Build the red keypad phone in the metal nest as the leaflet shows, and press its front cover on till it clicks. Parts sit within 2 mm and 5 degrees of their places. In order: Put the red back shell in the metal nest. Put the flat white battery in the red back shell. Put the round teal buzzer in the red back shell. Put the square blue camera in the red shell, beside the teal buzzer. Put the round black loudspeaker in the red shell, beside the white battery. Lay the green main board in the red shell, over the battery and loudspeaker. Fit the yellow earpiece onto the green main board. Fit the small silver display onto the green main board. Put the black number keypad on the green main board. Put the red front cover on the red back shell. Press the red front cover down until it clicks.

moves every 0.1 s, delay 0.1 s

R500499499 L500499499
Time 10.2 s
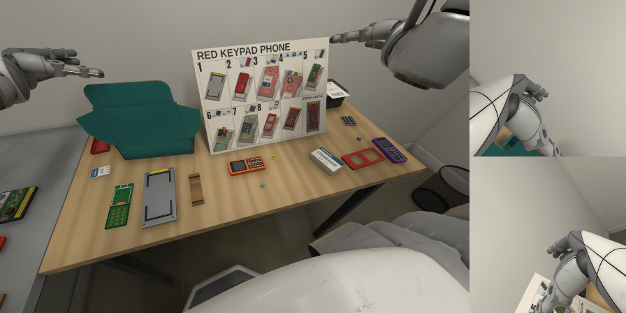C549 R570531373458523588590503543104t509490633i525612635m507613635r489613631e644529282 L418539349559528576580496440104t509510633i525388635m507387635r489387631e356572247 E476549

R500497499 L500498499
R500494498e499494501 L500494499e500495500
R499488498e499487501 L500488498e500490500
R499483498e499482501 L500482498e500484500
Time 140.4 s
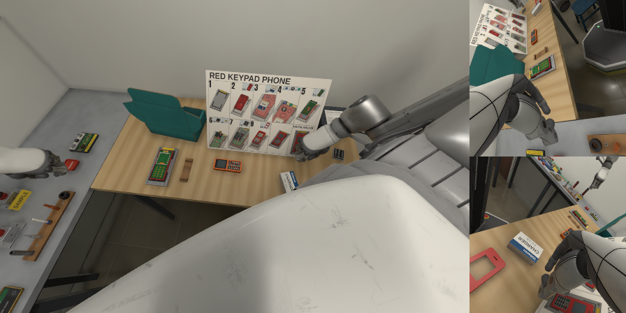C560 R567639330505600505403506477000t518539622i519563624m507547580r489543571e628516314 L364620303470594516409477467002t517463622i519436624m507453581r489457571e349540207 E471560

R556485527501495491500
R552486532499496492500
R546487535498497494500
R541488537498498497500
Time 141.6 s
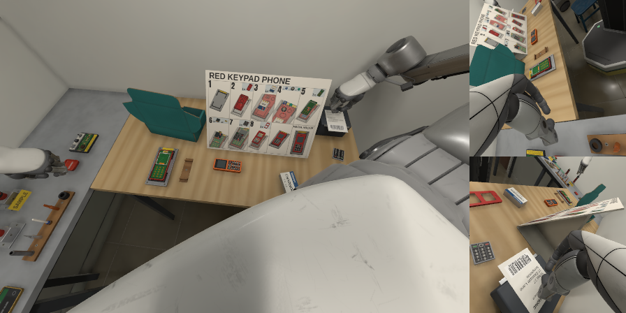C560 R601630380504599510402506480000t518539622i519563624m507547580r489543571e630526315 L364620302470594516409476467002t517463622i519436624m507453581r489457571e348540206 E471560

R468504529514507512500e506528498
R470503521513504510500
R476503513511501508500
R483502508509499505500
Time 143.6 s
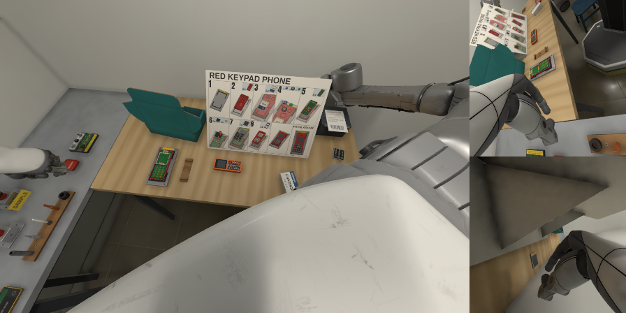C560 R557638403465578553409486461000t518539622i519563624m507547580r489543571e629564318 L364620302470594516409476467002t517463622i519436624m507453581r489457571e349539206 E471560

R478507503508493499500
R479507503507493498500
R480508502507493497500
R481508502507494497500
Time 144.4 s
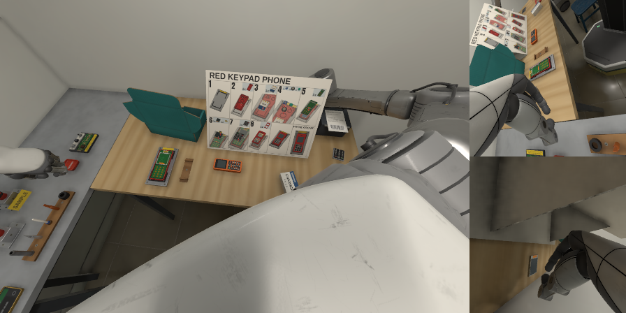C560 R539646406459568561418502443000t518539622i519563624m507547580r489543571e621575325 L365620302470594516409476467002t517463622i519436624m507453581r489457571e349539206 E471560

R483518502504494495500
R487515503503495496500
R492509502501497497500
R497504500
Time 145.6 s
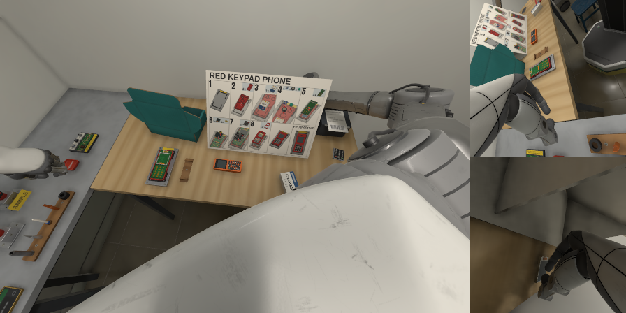C560 R532654408459568561423510437000t518539622i519563624m507547580r489543571e614580330 L365620302470594516409477467002t517463622i519436624m507453581r489457571e349539206 E471560

hold
hold
R500501499
R500503499
R500503499
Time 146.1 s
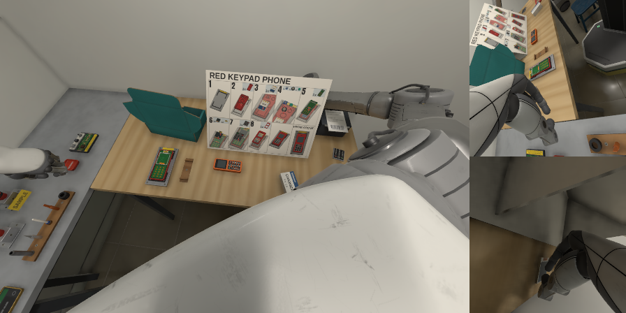C560 R532655407459568561423510437000t518539622i519563624m507547580r489543571e614581330 L365620302470594516409477467002t517463622i519436624m507453581r489457571e349539206 E471560

R500503499
hold
R500501499
hold
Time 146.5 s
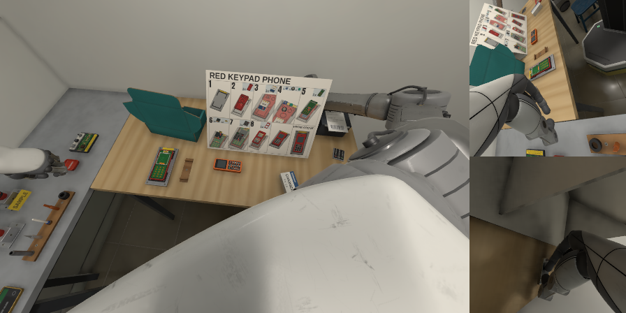C560 R532656408459568561423510437000t518539622i519563624m507547580r489543571e614582330 L365620302470594516409477467002t517463622i519436624m507453581r489457571e349539206 E471560

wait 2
R505500499499503498500i500500499
R511500499497507496500
R517500499495510495500
R520500499493511495500
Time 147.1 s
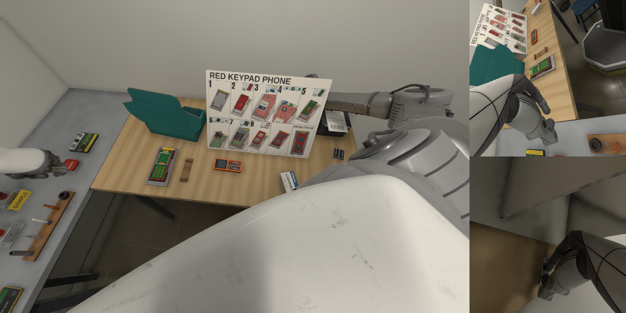C560 R534656408464570561421511440000t518539622i519562623m507547580r489543571e615580330 L365620302470594516409477467002t517463622i519436624m507453581r489457571e349539206 E471560

R522499499492512494500i500500501
R523499498491513494500
R524499497490513495500
R524499497490513496500
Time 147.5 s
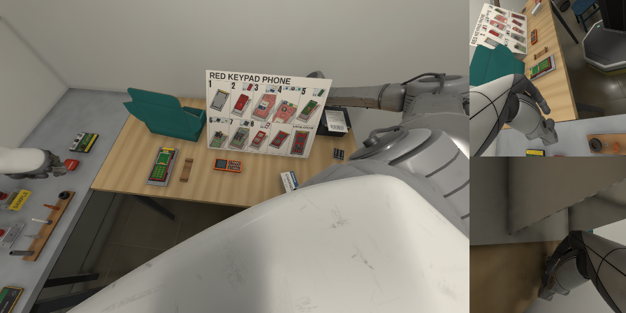C560 R544657407480579558412512453000t518539622i519562623m507547580r489543571e618572331 L365620302470594516409477467002t517463622i519436624m507453581r489457571e349539206 E471560

R525498496490513497500
R525497495490513498500
R526498493490513498500
R526498492490514498500
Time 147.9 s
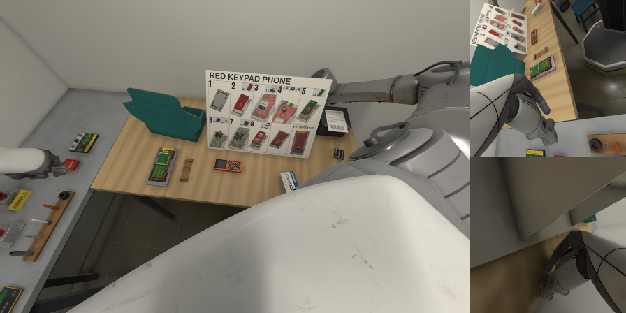C560 R555657405494588548406510469000t518539622i519563624m507547580r489543571e620565330 L365620302470594516409477467002t517463622i519436624m507453581r489457571e349539206 E471560

R526499491490514499500
R526499490490514499500
R526499490491515499500
R523499490492515500500
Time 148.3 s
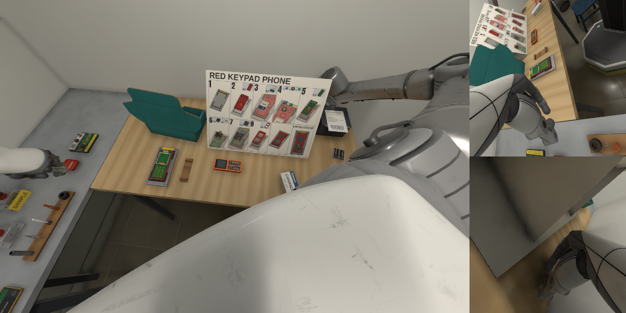C560 R566657402504594535401509487000t518539622i519563624m507547580r489543571e622559329 L365620302470594516409477467002t517463622i519436624m507453581r489457571e349539206 E471560

R519499490493512500500
R514499492495509500500
R508499496
R502499498
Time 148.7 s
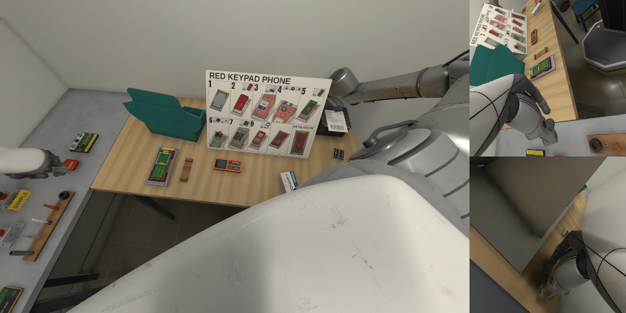C560 R574657398510597524400509504000t518539622i519563624m507547580r489543571e625554327 L364620302470594516409477467002t517463622i519436624m507453581r489457571e349539206 E471560

R500496499
R499493499500501500500t500498500i500502500
R498490498498502501500t499494500i499505500
R496488497495503503500t499491500i499508500
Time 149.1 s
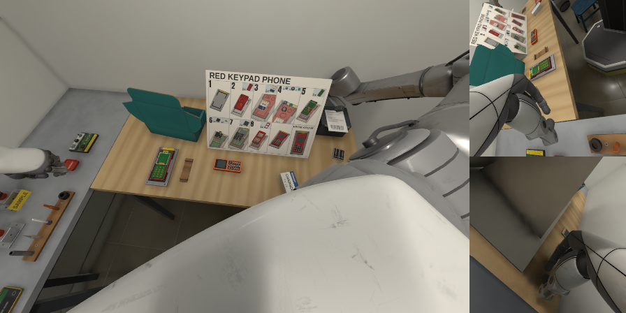C560 R575656398510597523401509506000t518539622i519563624m507547580r489543571e625553326 L364620302470594516409476467002t517463622i519436624m507453581r489457571e349539206 E471560

R494488498492505505500t498489500i498510500
R492490498491506506500t498489500i498511500
R493493497492505506500t499491500i499509500
R494495497494504505500
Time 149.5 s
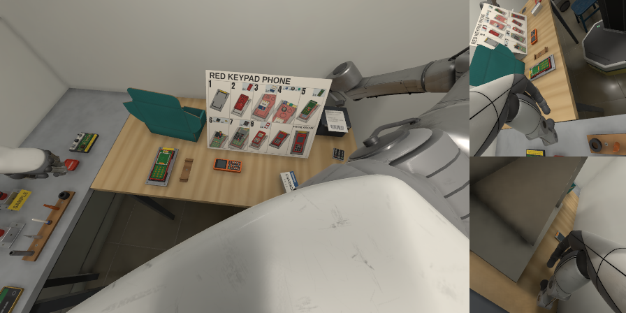C560 R572652397505599513401504511017t516527622i517574624m507547580r489543571e625551327 L364620302470594516409476467002t517463622i519436624m507453581r489457571e349539206 E471560

hold
R499498499
hold
hold
hold
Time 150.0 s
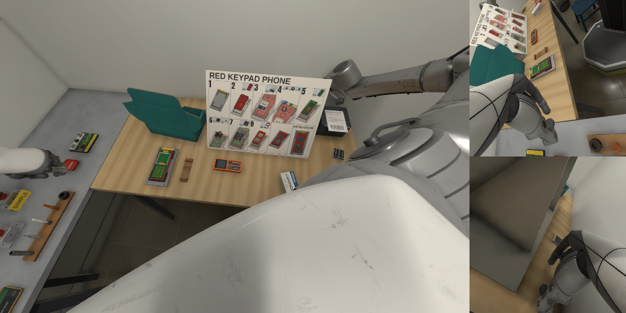C560 R571651396501600507401500515025t515522622i517579624m507547580r489543571e624552328 L364620302470594516409476467002t517463622i519436624m507453581r489457571e349539206 E471560

R499498499503499501500t500504500i500496500
R498497500506498502500t501507500i500493500
R497497500508497503500t502510500i501490500
R496497501510496504500t502511500i502489500
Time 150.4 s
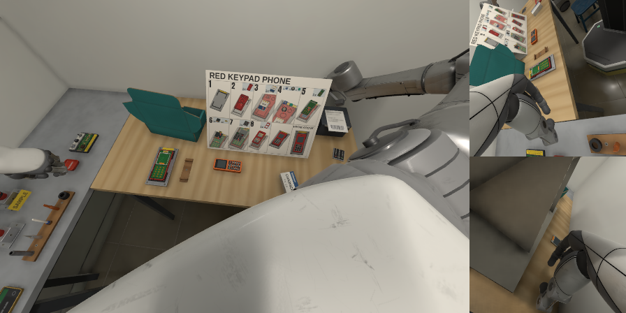C560 R570650397499599512401498513018t516527622i517575624m507547580r489543571e625552326 L364620302470594516409477467002t517463622i519436624m507453581r489457571e349539206 E471560

R496497502512495504500t502511500i502489500
R495496502512494503500t500504499i501494498m500500499
R495496503512492503500t500500501i500499499m500500501
R494497503511491503500t500501500i499499500m500500501
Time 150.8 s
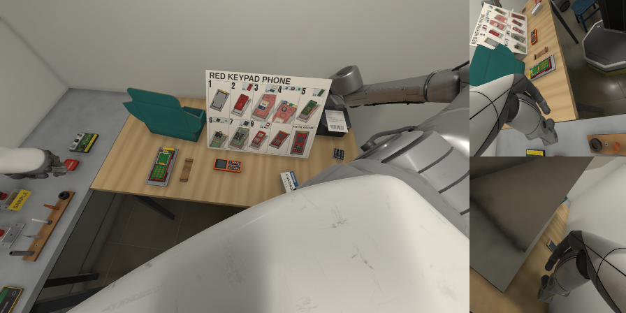C560 R568649399493596528400491504002t517537622i519564623m507547580r489543571e628555323 L364620302470594516409477467002t517463622i519436624m507453581r489457571e349539206 E471560

R494498503511490502500t500505499i500495499m500500499
R494498504510490501500t501513496i502488495m500500496r500500497 L500499499
R492498504509489500500t500501500i500499500m500501500r500500501
R491498504509489499500m500500502r500500501
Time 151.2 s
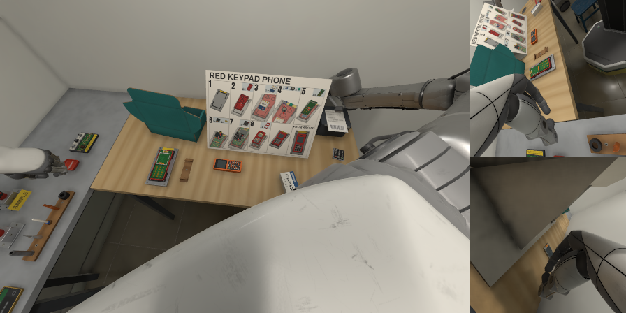C560 R565648401485590540401489488000t519543620i520557621m507547578r489543569e628560321 L364620302470594516409477467002t517463622i519436624m507453581r489457571e349539206 E471560

R489498504509490499500i499505503
R488498504508491499500
R486498504507491499500
R484499503507491498500
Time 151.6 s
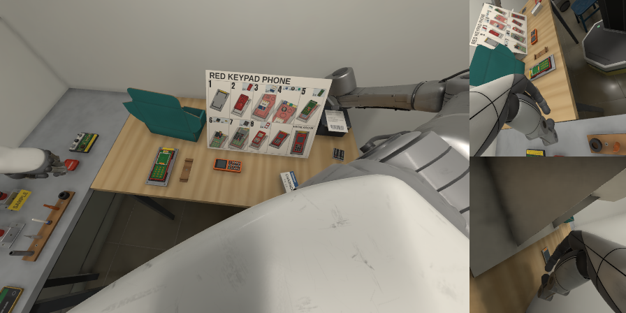C560 R560648404480585548404493473000t518539622i519562624m507547580r489543571e627563322 L364620302470594516409476467002t517463622i519436624m507453581r489457571e349539206 E471560

R481500503507491498500
R480500503507492499500
R480501502506492499500
R480502501506493499500
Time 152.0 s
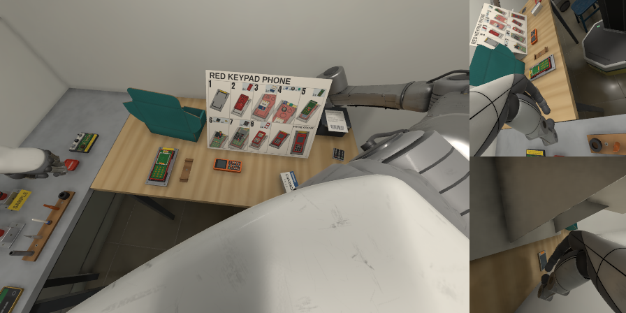C560 R552648406475581554408498461000t518539622i519562624m507547580r489543571e624567324 L365620302470594516409476467002t517463622i519436624m507453581r489457571e349539206 E471560

R480502501506493499500
R480504500506493499500
R480505499507492500500
R481507499507492500500
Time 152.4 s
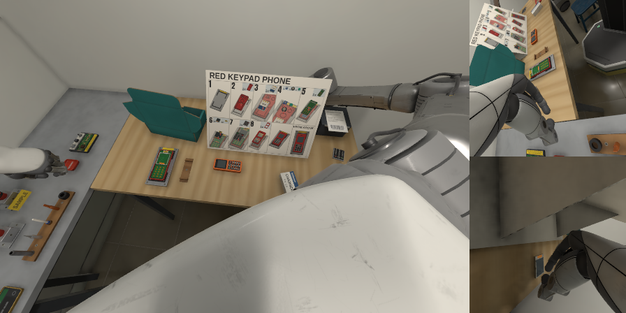C560 R544650406471576558413503451000t518539622i519562624m507547580r489543571e621571327 L365620302470594516409476467002t517463622i519436624m507453581r489457571e349539206 E471560

R481508500506493500500
R482508500505493500500
R485507500504494499500
R489505501503495499500
